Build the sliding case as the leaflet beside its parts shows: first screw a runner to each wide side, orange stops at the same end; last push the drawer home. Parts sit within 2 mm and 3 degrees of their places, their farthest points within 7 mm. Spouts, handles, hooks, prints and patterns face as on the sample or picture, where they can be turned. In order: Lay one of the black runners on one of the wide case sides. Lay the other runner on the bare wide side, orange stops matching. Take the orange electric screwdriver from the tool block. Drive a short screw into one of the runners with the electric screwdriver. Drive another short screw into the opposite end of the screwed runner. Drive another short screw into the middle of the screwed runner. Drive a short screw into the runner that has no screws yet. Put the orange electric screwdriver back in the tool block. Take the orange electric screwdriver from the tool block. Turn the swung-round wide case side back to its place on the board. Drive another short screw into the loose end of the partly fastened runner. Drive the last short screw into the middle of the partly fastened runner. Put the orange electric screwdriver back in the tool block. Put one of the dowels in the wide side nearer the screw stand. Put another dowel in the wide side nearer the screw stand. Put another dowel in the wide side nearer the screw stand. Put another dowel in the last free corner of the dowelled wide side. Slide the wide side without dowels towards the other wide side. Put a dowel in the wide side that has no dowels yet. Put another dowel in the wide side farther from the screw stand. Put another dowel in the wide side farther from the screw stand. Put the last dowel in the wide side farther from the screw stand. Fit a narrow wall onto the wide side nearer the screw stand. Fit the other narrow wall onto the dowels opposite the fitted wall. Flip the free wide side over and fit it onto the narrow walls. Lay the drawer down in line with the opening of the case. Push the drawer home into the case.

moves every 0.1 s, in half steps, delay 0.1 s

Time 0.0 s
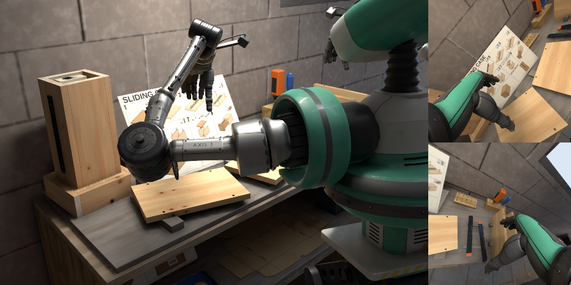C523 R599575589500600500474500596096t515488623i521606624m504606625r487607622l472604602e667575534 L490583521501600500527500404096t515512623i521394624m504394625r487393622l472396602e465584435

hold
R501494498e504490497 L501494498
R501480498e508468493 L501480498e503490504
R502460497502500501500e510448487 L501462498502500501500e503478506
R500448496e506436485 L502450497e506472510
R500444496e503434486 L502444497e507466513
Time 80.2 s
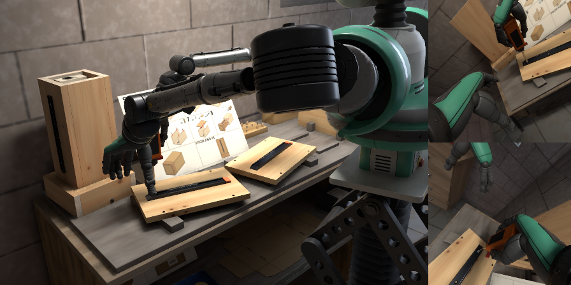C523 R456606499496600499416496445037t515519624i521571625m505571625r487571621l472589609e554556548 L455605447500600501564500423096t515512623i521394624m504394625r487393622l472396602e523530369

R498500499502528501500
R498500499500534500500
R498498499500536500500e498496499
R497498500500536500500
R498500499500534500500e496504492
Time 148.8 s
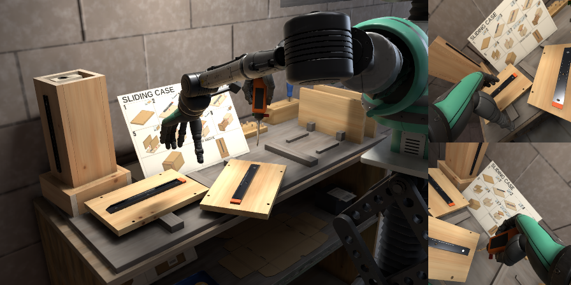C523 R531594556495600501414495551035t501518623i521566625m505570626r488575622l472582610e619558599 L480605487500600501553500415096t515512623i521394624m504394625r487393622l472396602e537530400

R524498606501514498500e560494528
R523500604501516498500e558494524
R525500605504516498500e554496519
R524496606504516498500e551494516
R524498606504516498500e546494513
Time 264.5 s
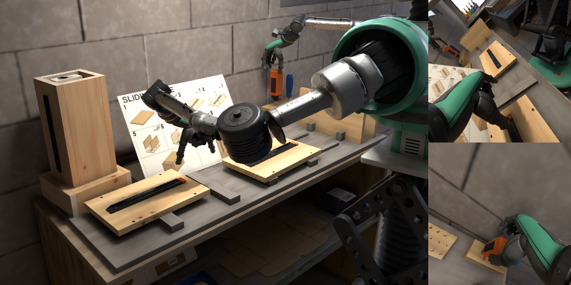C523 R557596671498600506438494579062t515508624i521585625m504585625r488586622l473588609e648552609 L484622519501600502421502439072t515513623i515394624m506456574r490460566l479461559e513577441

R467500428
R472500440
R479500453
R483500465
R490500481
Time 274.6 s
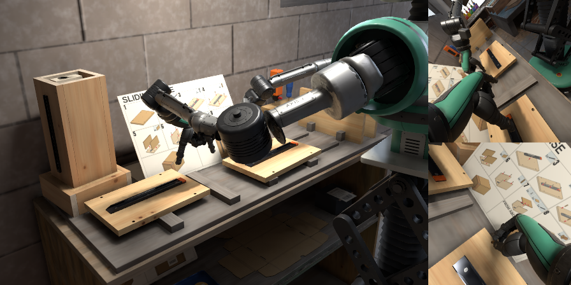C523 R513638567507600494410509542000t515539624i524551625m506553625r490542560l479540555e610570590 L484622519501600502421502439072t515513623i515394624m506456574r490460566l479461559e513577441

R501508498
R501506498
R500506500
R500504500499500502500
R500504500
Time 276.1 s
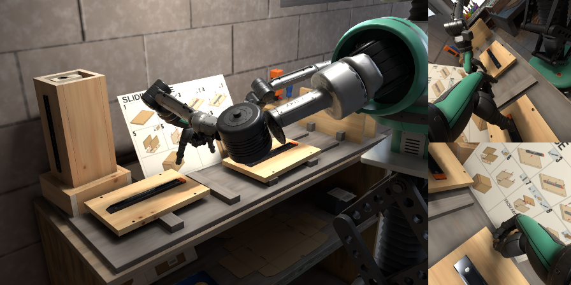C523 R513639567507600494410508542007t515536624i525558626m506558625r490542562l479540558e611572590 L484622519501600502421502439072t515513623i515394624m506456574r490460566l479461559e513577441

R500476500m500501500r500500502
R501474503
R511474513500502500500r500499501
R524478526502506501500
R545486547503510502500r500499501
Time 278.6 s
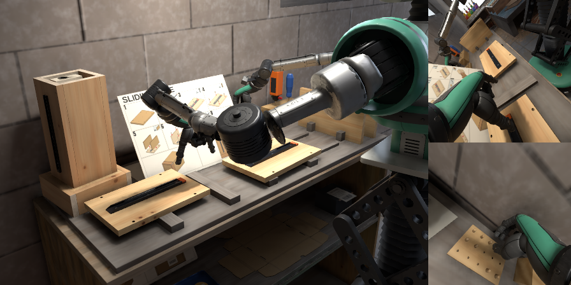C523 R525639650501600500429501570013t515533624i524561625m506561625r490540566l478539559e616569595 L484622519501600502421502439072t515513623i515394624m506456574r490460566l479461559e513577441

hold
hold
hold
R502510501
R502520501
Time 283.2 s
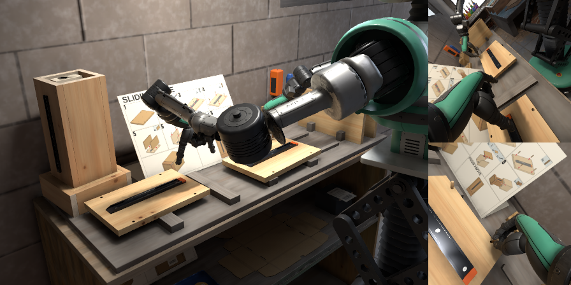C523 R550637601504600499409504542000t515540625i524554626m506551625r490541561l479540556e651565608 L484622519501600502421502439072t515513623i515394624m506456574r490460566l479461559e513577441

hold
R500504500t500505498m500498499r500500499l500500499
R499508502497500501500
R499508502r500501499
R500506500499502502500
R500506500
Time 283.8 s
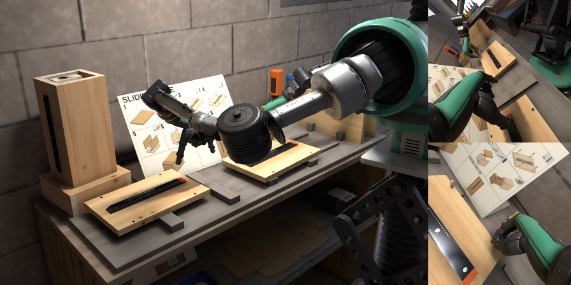C523 R550638601504600498409505542000t515540624i524554626m506551625r490541560l478540555e651565608 L484622519501600502421502439072t515513623i515394624m506456574r490460566l479461559e513577441

R500506500
R500506500
R501506498
R500506500
hold
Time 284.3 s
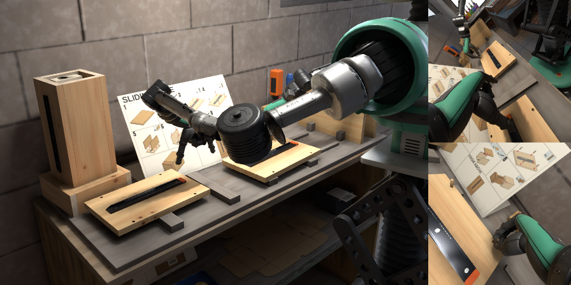C523 R550640601503600498410504543000t515540624i524554626m506550625r490542560l478540555e651566608 L484622519501600502421502439072t515513623i515394624m506456574r490460566l479461559e513577441

hold
hold
hold
Rt501504498i500498499m500500499
R500500500t501500499i500502499m500504500r500500502l501500501
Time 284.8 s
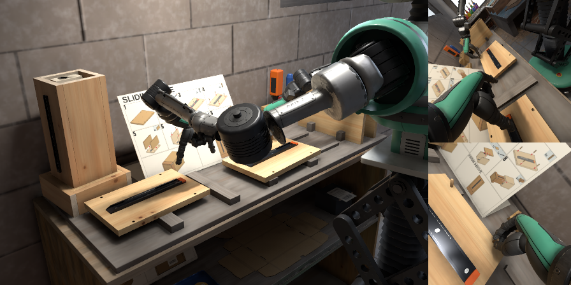C523 R550640601503600498410504543000t515539624i524554625m506550625r490542560l478540555e651566608 L484622519501600502421502439072t515513623i515394624m506456574r490460566l479461559e513577441

R500498500t500495500i500506500m500509501l500500502
R500496500t500494500i500507500m500510501
R500490500t500494501m500508501r500500502l500500502
R500482500t500497500m500503500r500500502
R500476500r500500502l500500502
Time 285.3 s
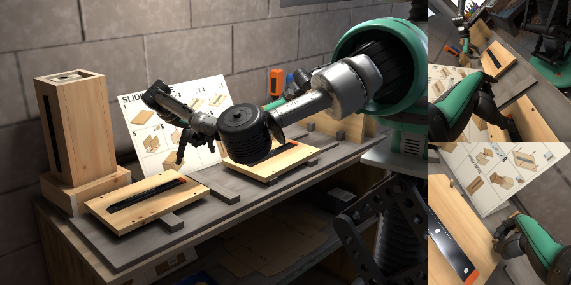C523 R550639601504600498410504543012t515534624i524560625m506560625r490542562l478540557e651566608 L484622519501600502421502439072t515513623i515394624m506456574r490460566l479461559e513577441

R501474503r500500502
R499474513502500501500
R499476530r500499501l501499501
R497484558
R494492582502500501500r500499501
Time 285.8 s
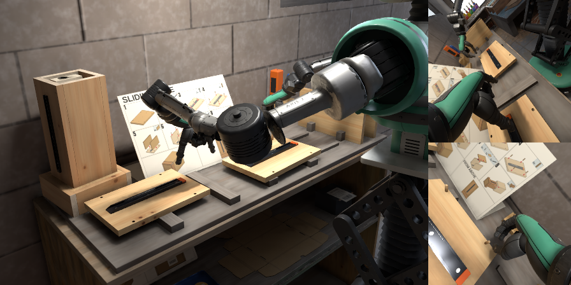C523 R550633606503600499410503543013t515533624i524561625m506561625r490541565l478540559e652564608 L484622519501600502421502439072t515513623i515394624m506456574r490460566l479461559e513577441

R492496597e495488501
R493498600501500503500
R492498602502500504500
R493500600
R492504594503500502500
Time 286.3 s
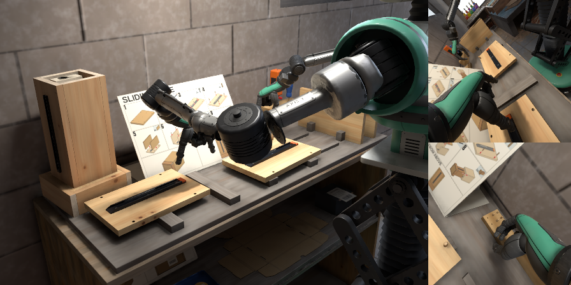C523 R548632631502600500410502543013t515533624i524561625m506561625r490540566l479539559e651562609 L484622519501600502421502439072t515513623i515394624m506456574r490460566l479461559e513577441

R493512584
R495524562
R499538538502500501500
R501540519
R501534505
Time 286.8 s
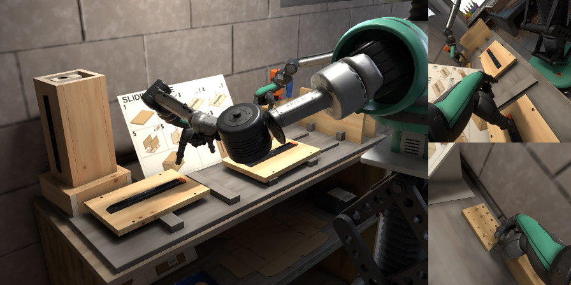C523 R547638648501600500409501542013t515533624i524561625m506561625r490540566l479539559e644566607 L484622519501600502421502439072t515513623i515394624m506456574r490460566l479461559e513577441

R500520500
hold
hold
hold
R500508500
R500516500e494502499
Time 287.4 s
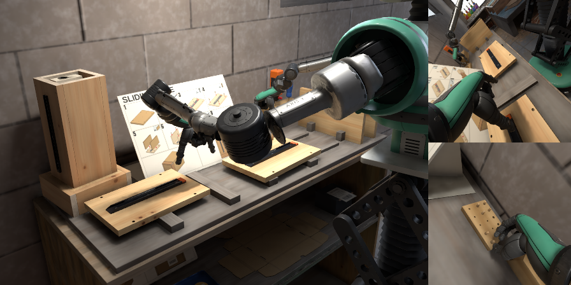C523 R547642648501600501409500542013t515533624i524561625m506561625r490540566l479539559e642568606 L484622519501600502421502439072t515513623i515394624m506456574r490460566l479461559e513577441

R498522499e490504497
R500518500
R500514500
R500510500
hold
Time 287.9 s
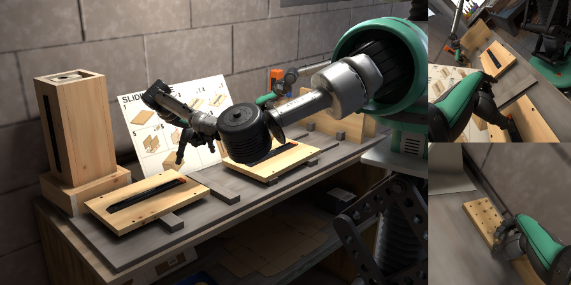C523 R546646648501600501409500542013t515533624i524561625m506561625r490540566l479539559e641569606 L484622519501600502421502439072t515513623i515394624m506456574r490460566l479461559e513577441

hold
hold
Rt500504500i500496500m500495500
hold
Ri500495500m500495500
Rt500503500i500495500m500495500
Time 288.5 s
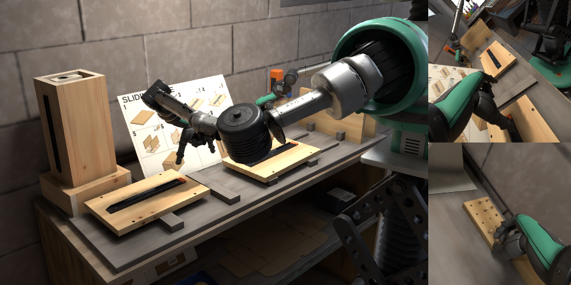C523 R546647648501600501409500542008t515535624i524558625m506557625r490540566l479539559e640570605 L484622519501600502421502439072t515513623i515394624m506456574r490460566l479461559e513577441

Rt500503500i500495500m500495500
Rt500503500i499495500m500495500
Rt500499500i499498500m500499500
Rt500502499i499499499m500500499r500500499l500500499
Rm500500499r500500498l500500498
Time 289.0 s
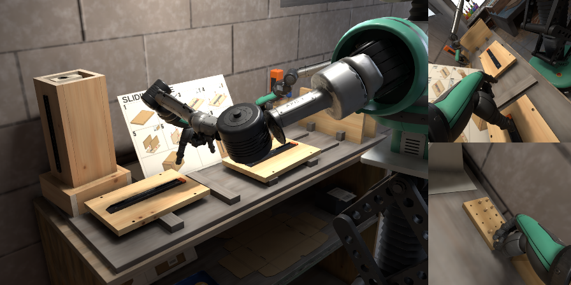C523 R546647648501600501409500542000t515537624i524553626m506552626r490540566l479539559e640570605 L484622519501600502421502439072t515513623i515394624m506456574r490460566l479461559e513577441

Rt500504499i500498499m500498499r500500497
Rl500500498
hold
hold
R500480500t500504499i499497499m500498499r500501499
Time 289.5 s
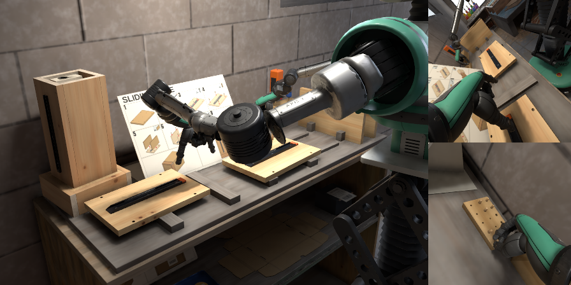C523 R546647648501600501409500542000t515538624i524553625m506551625r490540563l478539557e640570605 L484622519501600502421502439072t515513623i515394624m506456574r490460566l479461559e513577441

R500456500r500501498l501501499
R501428498
R501418487
R500432452
R498456416e532470509
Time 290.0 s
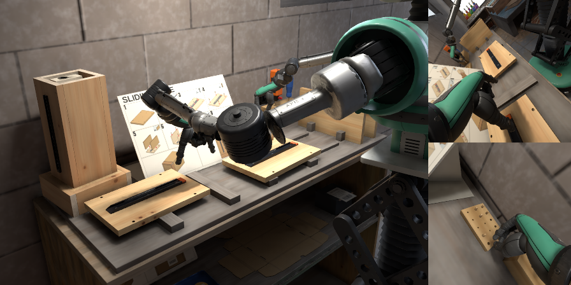C523 R546634647501600501410500543000t515538624i524553625m507551625r490541561l479540556e644564608 L484622519501600502421502439072t515513623i515394624m506456574r490460566l479461559e513577441

R496480394
R496494387499500497500
R495502384498498496500
R496500387
R496500387497500498500
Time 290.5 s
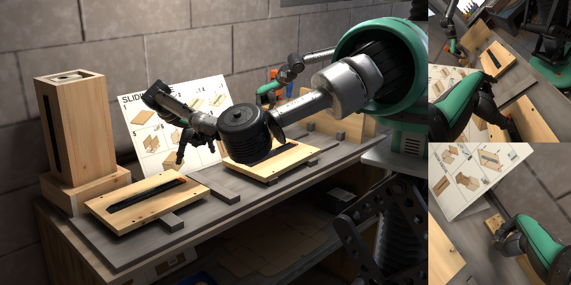C523 R545629621501600501409501542000t515538624i524553625m507551625r490541561l479540556e650561609 L484622519501600502421502439072t515513623i515394624m506456574r490460566l479461559e513577441

R497500385e480502498
R497500385
R494500386499500497500
R496502387
R496500387
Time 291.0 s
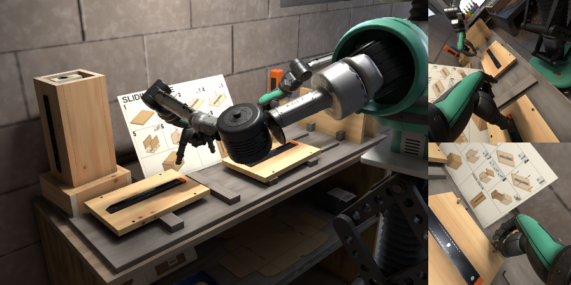C523 R544629595502600500409502542000t515538624i524553625m507551625r490541561l479540556e645563608 L484622519501600502421502439072t515513623i515394624m506456574r490460566l479461559e513577441

R496500387497498498500e448510486
R497500385
R496498387499500497500
R496500387499500497500
R496500391
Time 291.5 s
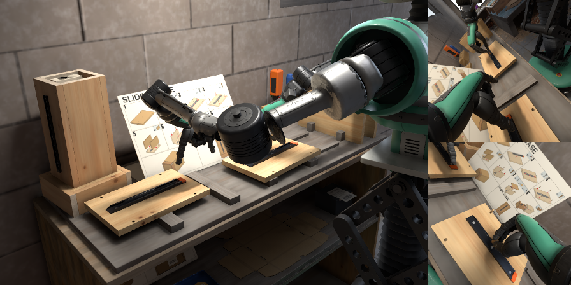C523 R543629562504600499409504542000t515538624i524553625m507551625r490541561l479540556e631567604 L484622519501600502421502439072t515513623i515394624m506456574r490460566l479461559e513577441

R496504399498500499500e436514463
R497512417498500499500
R498524439
R499534465
R501534487
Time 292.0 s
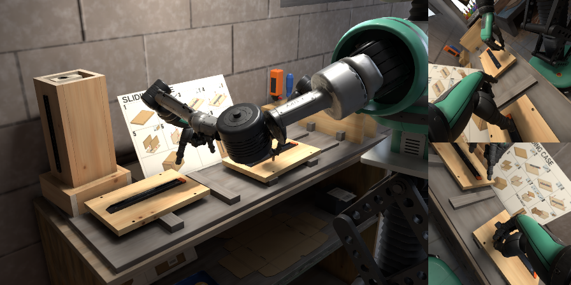C523 R542631538505600498409505542000t515538624i524553625m507551625r490541561l479540556e616572595 L484622518501600502421502439072t515513623i515394624m506456574r490460566l479461559e513577441

R500522500
hold
hold
hold
R500504500497500498500t501505499l500500499
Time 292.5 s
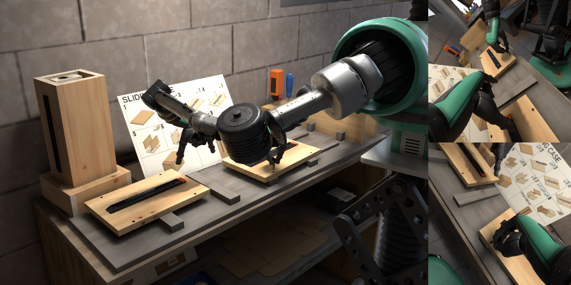C523 R542636536505600498409505542000t515538624i524553625m507551625r490541561l479540556e616574593 L484622519501600502421502439072t515513623i515394624m506456574r490460566l479461559e513577441

R499508502495500497500r500500499
R499508502m499498499
R499508502
R500508500
R501506498
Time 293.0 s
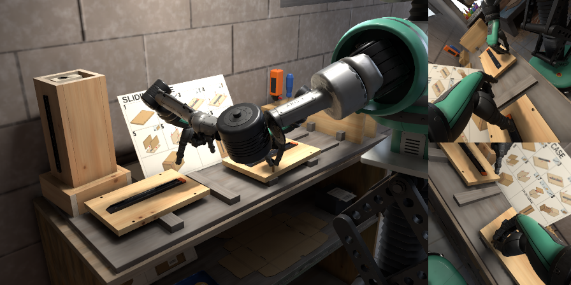C523 R541638537506600495409508542000t515539624i524553625m506550625r490541561l479540555e616575593 L484622519501600502421502439072t515513623i515394624m506456574r490460566l479461559e513577441

R501506498
R500506500
hold
R500504500
hold
hold
